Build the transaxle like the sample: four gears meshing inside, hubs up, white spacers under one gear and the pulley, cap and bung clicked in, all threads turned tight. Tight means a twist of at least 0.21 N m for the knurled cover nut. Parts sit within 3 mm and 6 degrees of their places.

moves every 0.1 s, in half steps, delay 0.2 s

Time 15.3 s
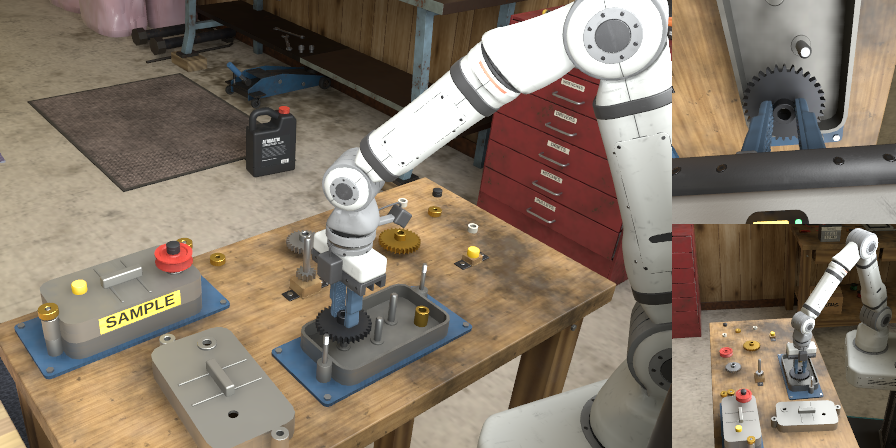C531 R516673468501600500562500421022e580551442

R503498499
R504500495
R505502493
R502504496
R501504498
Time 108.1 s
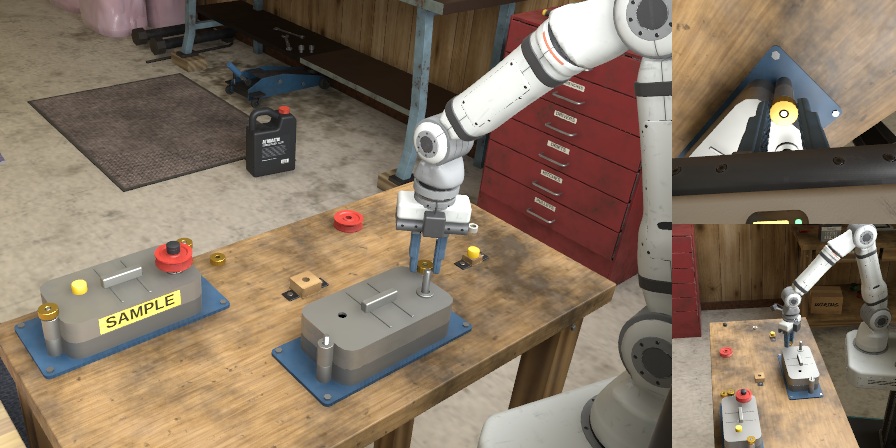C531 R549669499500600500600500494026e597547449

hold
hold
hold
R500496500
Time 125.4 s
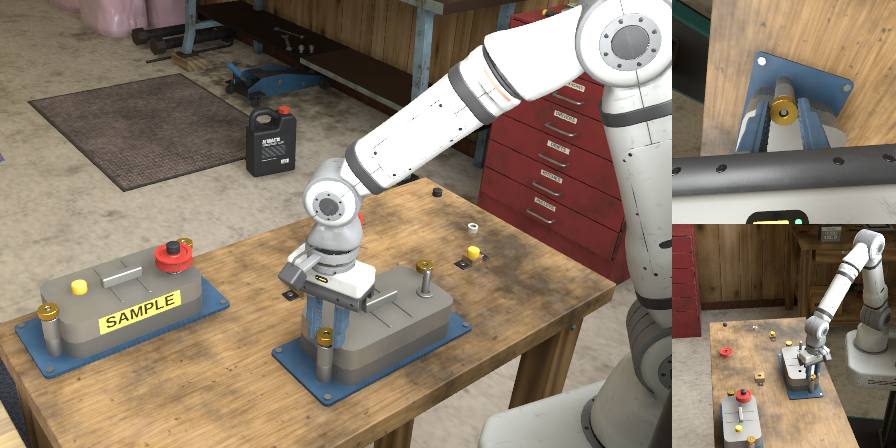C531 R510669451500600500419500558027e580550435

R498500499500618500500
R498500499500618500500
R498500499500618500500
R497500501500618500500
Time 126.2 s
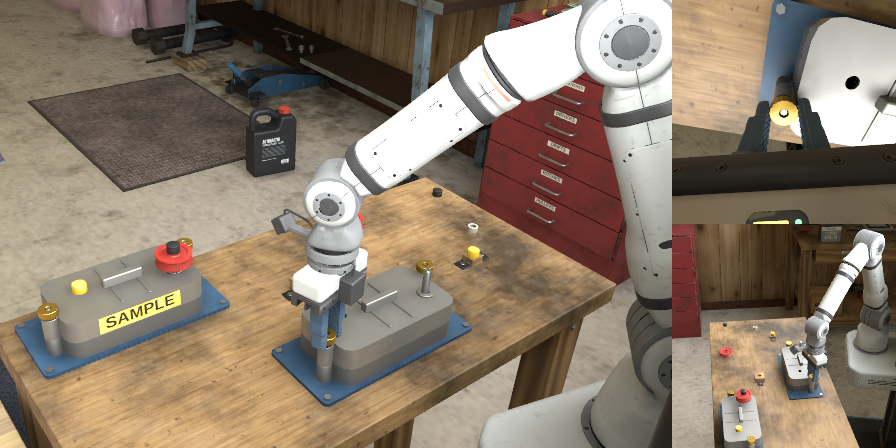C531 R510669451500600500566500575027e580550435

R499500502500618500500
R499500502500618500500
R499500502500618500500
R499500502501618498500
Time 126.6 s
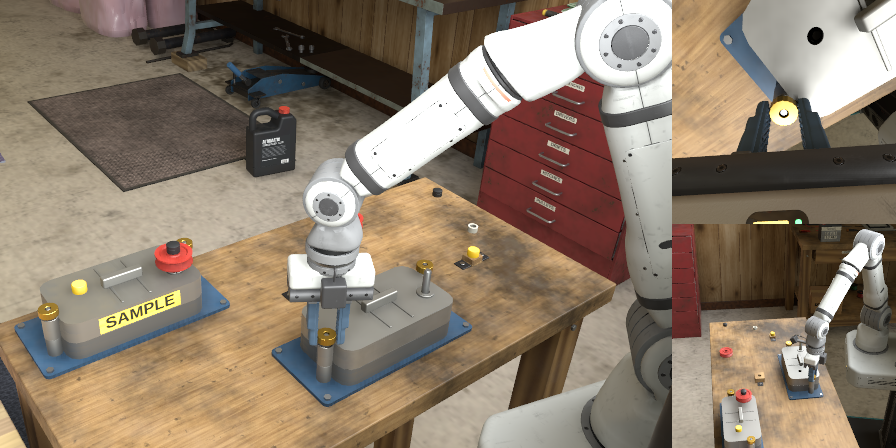C531 R509669451500600500600500502027e580550435

R499500502501616498500
R499500502500616500500
R499500502500618500500
R500500500500614500500
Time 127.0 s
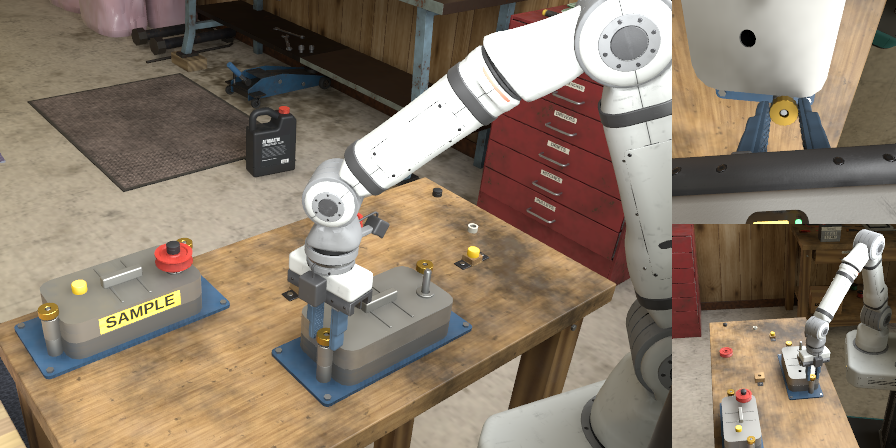C531 R509669451500600500569500427027e580550435

R500500500500576500500
R500500500500532500500
hold
hold
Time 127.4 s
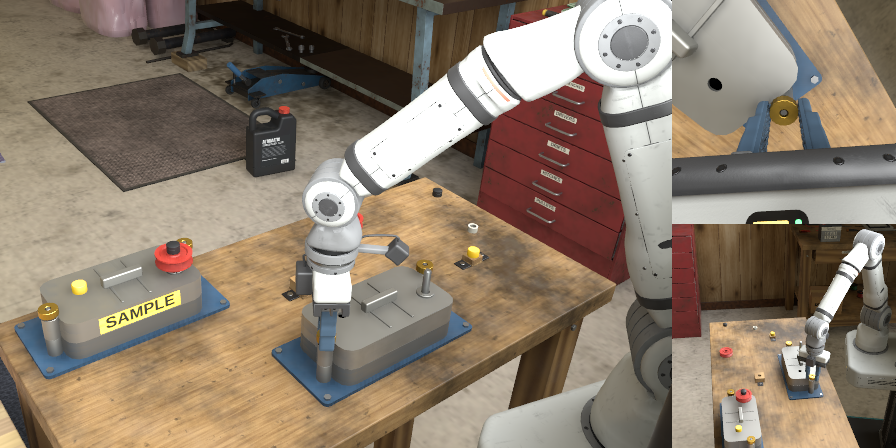C531 R509669451500600500503500400027e580550435

R500500500500500500510
R500500500500500500508
hold
hold
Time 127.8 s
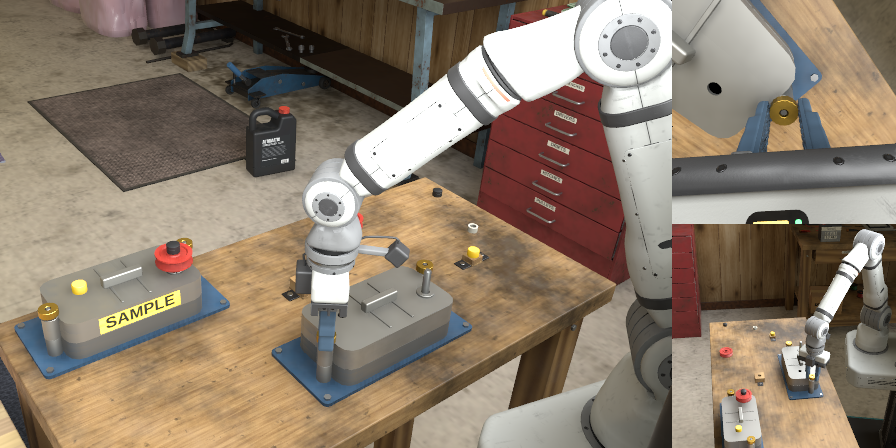C531 R509669451500600500500500400030e580550435

R500500500500494500500
R500500500500458500500
R500500500500416500500
R500500500500390500500
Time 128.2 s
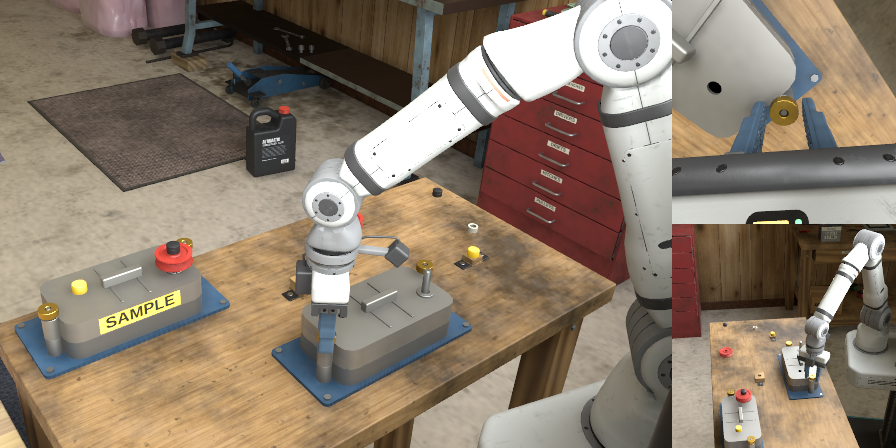C531 R509669451500600500504500400035e580550435

R500500500500382500500
R500498500500382500500
R500498500500382500500
R500500500500382500500
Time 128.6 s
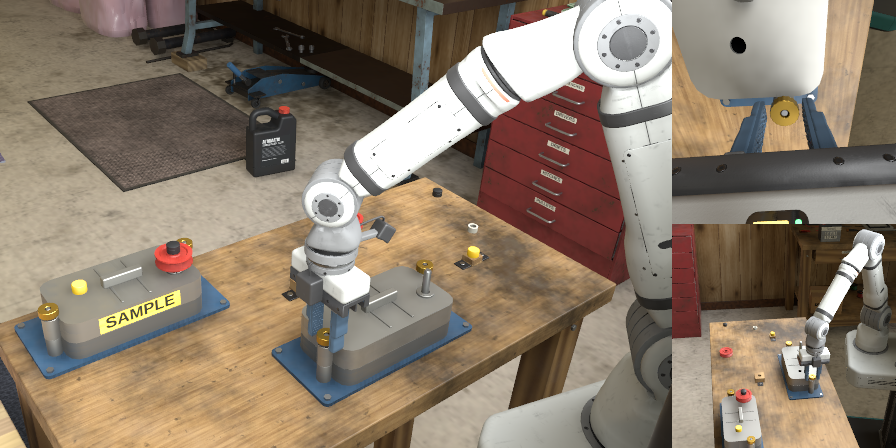C531 R509669451500600500572500431035e580550435

R502500501500382500500
R502500501500382500500
R500500500500382500500
R500500500500384500500
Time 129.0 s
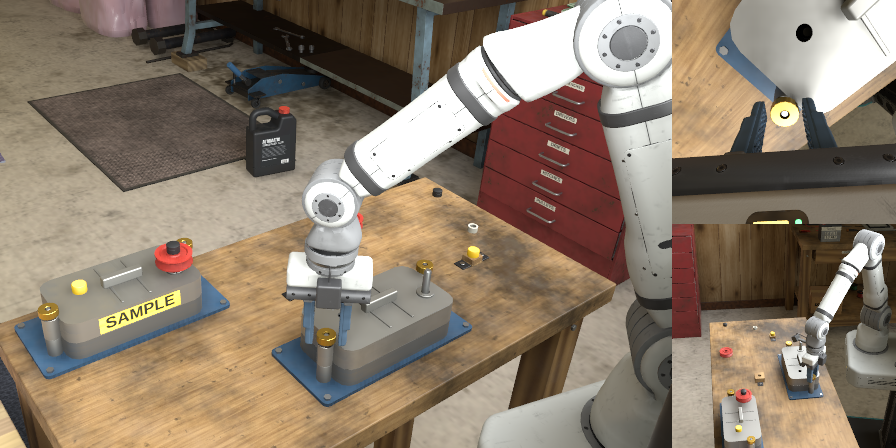C531 R509669451500600500600500507035e580550435

R500500500500384500500
R500498500500382500500
R500500500500382500500
R500500500501382498500
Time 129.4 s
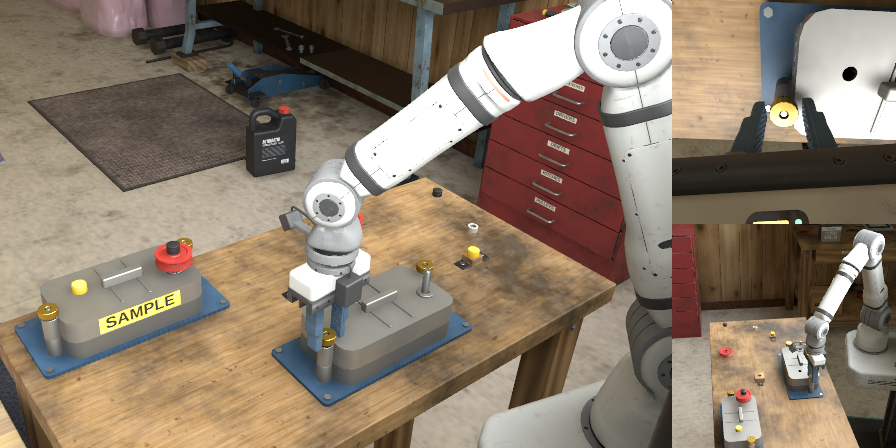C531 R509669451500600500562500578035e580550435

R500500500501382498500
R500498500500382500500
R500500500500382500500
R500500500500382500500
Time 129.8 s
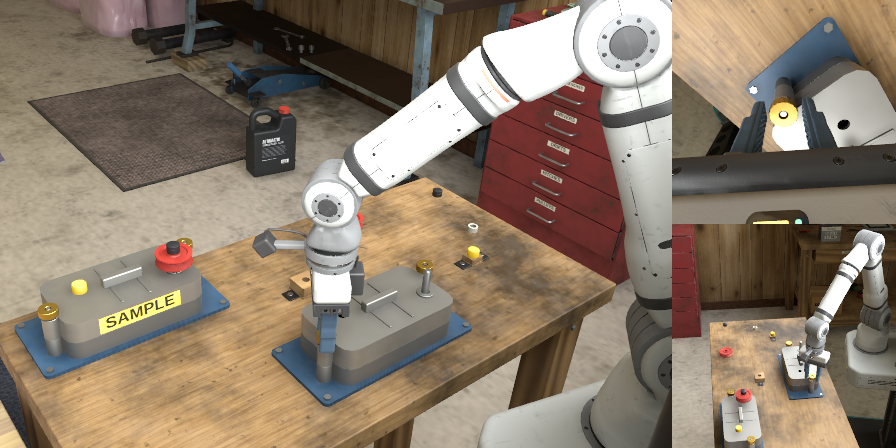C531 R509669451500600501483500599035e579550435

R500500500500382500500
R500500500500382500500
R500500500500384500500
R500500500500384500500
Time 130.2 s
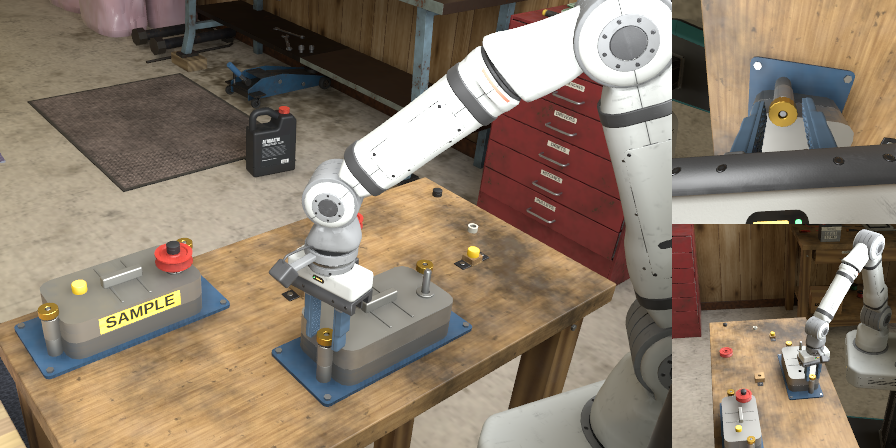C531 R509669451500600500416500554035e580550435

R500500500500382500500
R500498500500382500500
R500498500500382500500
R500500500500382500500
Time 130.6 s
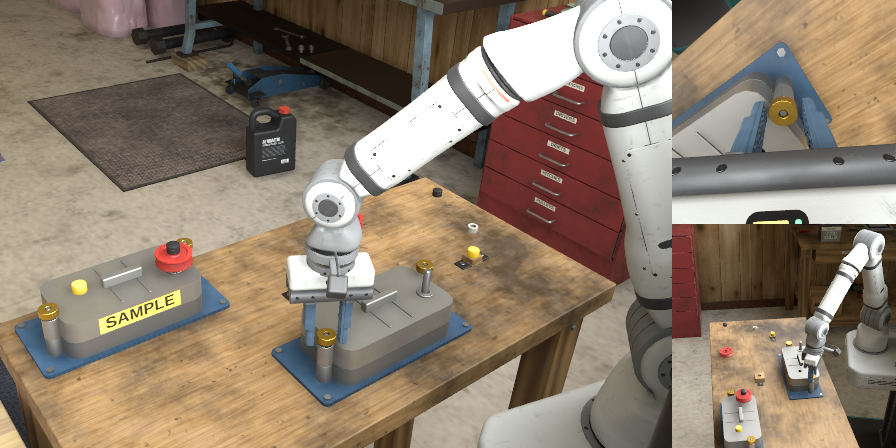C531 R509669451500600500404500474035e580550435

R500500500500388500500
R500500500500424500500
R500500500500468500500
hold
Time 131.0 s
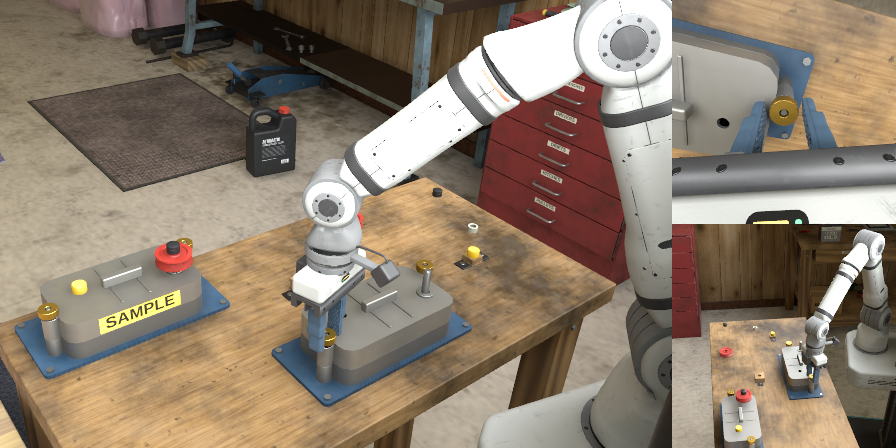C531 R509669451500600500451500413035e580550435

hold
R500500500500500500487
hold
hold
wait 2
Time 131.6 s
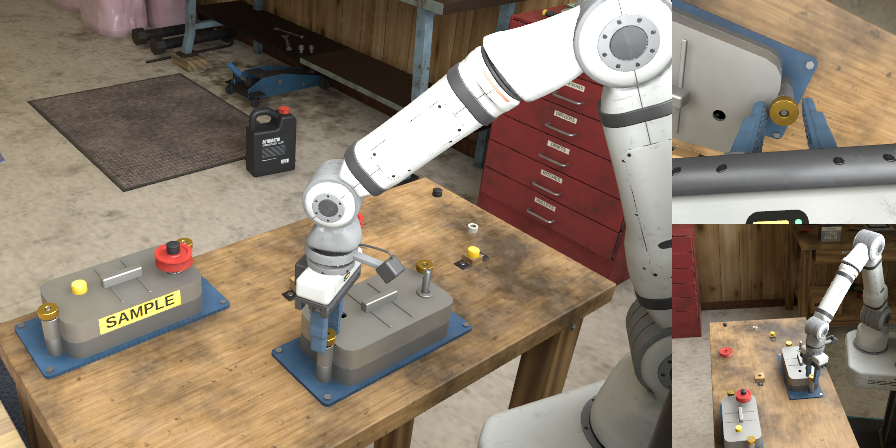C531 R509669451500600500457500410032e580550435

hold
R500498500500506500500
R500498500500542500500
R500498500500586500500
R500498500500612500500
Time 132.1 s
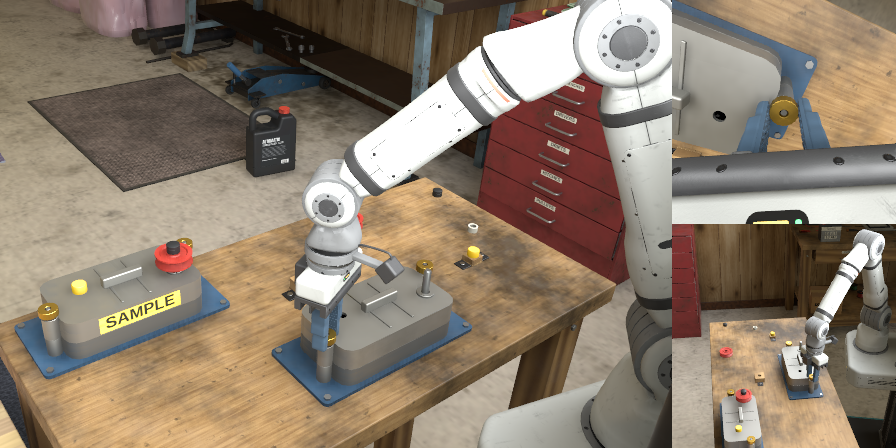C531 R509669451500600500454500411027e580550435

R500498500500616500500
R501498498500618500500
R501498498500618500500
R501498498500618500500
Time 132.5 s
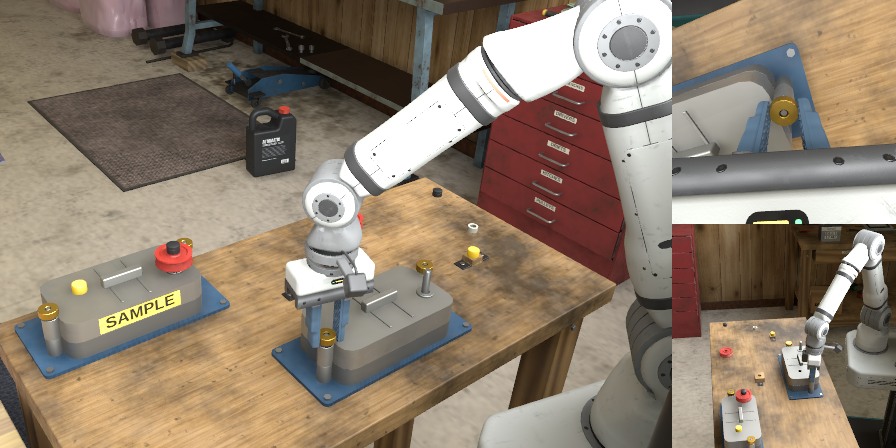C531 R509669451500600500405500468027e580550435

R501498498500618500500
R499498497500618500500
R498498499500618500500
R498498499500618500500
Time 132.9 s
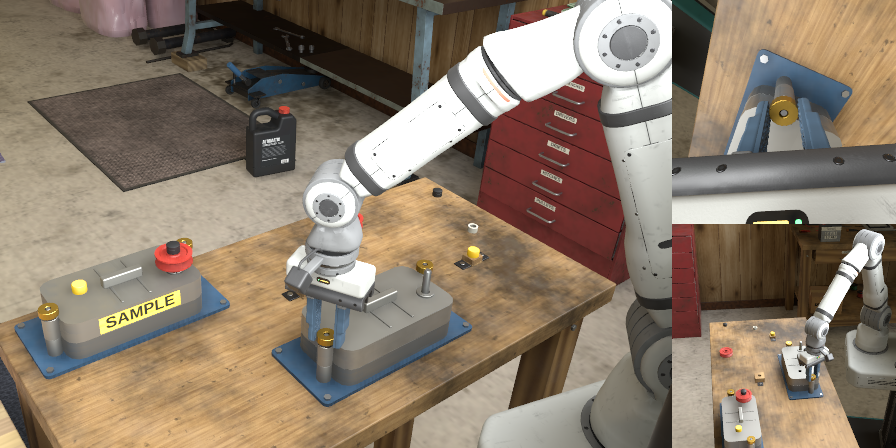C531 R510669451500600500413500549027e580550435

R498498499500618500500
R498498499502618501500
R498498499502618501500
R498498499500618500500
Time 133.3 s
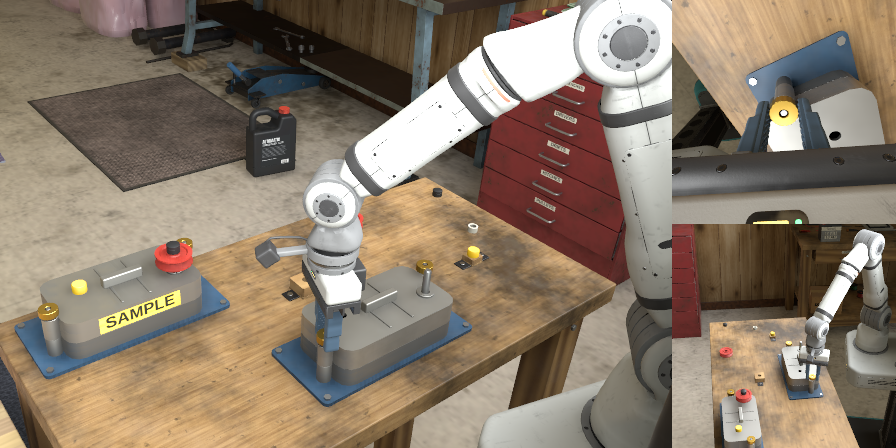C531 R510669451500600500478500598027e580550435

R498500499500616500500
R497498501500616500500
R497498501502618501500
R497498501502618501500
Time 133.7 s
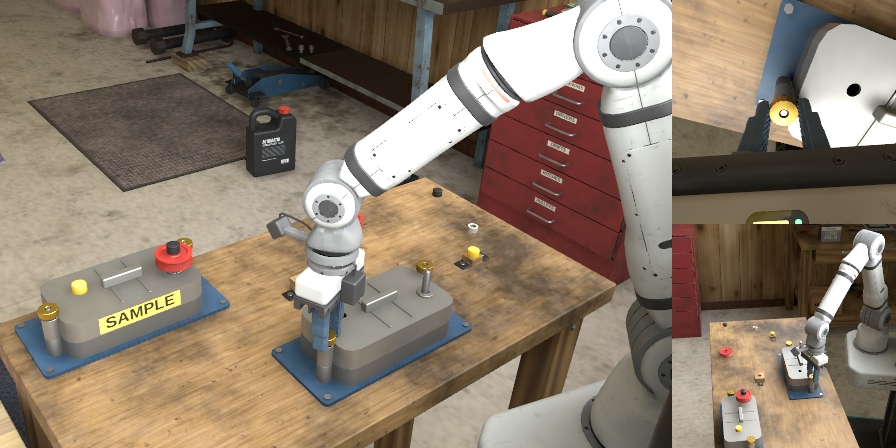C531 R510669451500600500557500582027e579550435

R497498501502618501500
R497498501500618500500
R499498502500618500500
R499498502502618501500
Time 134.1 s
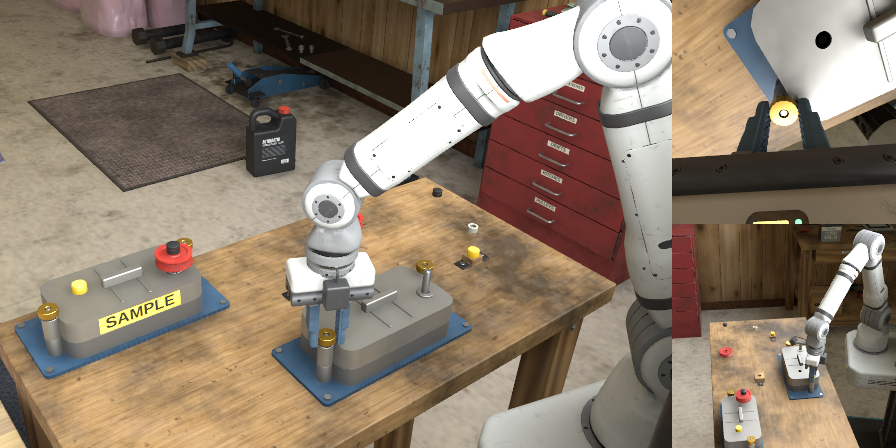C531 R510669451500600500599500512027e579550435

R499498502502618501500
R499500502502618501500
R499500502500618500500
R499500502502618501500
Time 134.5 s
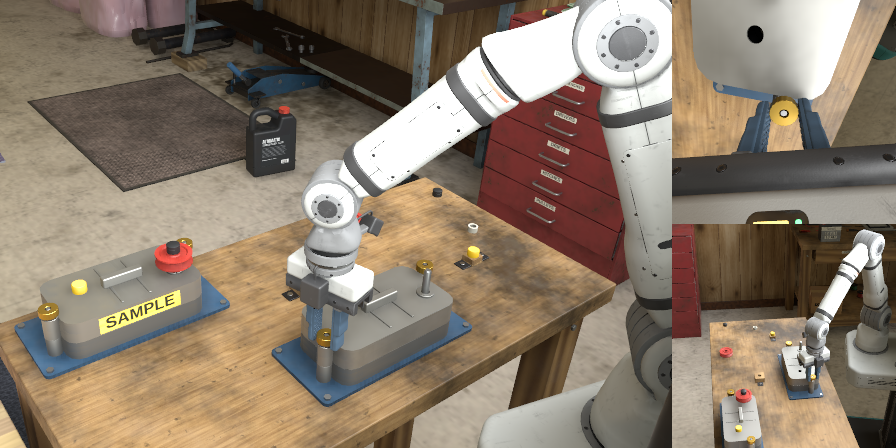C531 R509670451500600500576500435027e579550435

R500500500502612501500
R500500500502576501500
R500498500500532500500
hold
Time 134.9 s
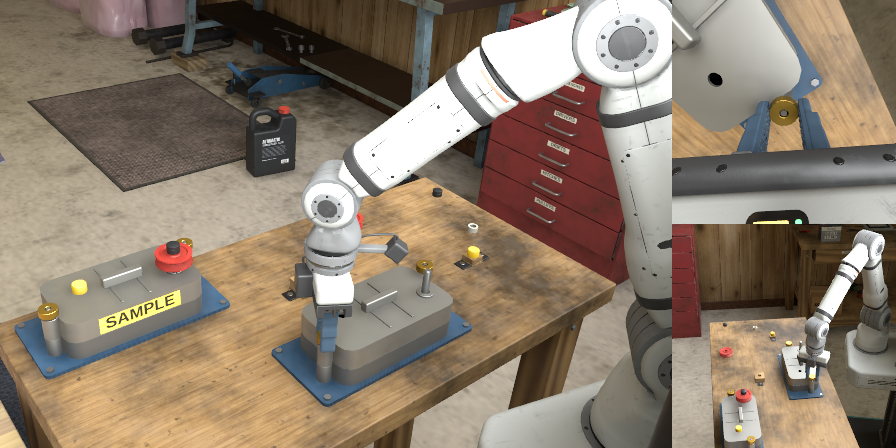C531 R509670451500600500506500400027e579551435

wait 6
R500496500500500500510
R500496500500500500508
hold
hold
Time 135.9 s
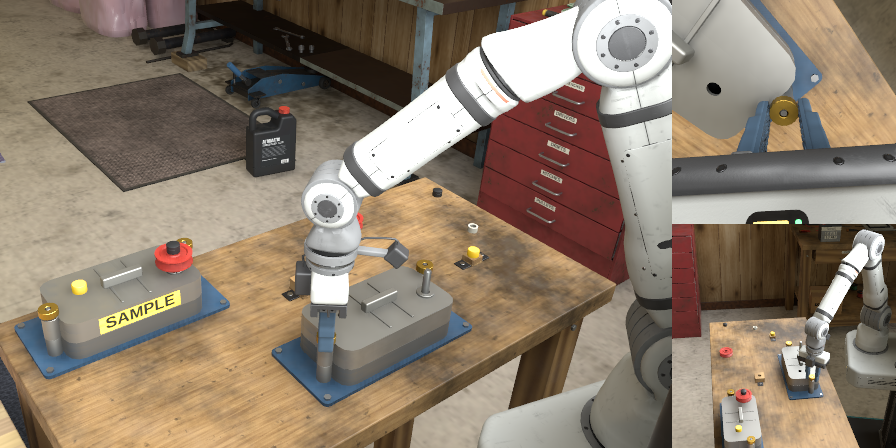C531 R509669451500600500500500400029e579551435

R500502500500480500500
R500502500500436500500
R503500499500400500500
R503498499500384500500
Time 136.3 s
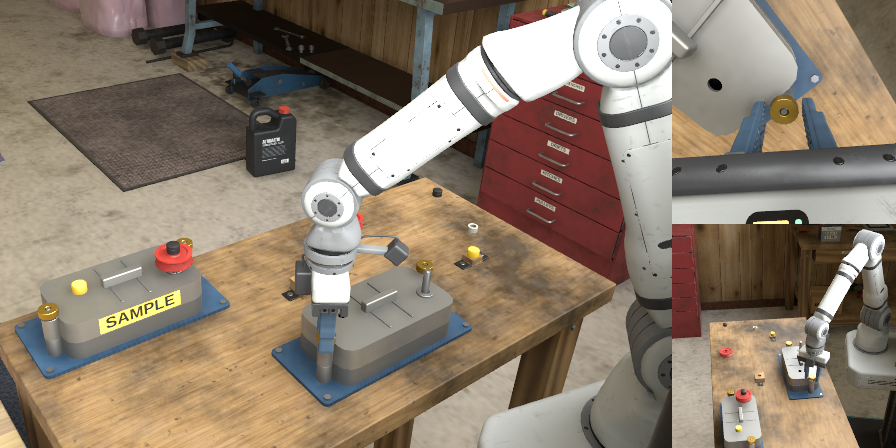C531 R509669451500600500510500400035e579550435

R500498500500382500500
R500500500500382500500
R500500500500382500500
R500500500500382500500
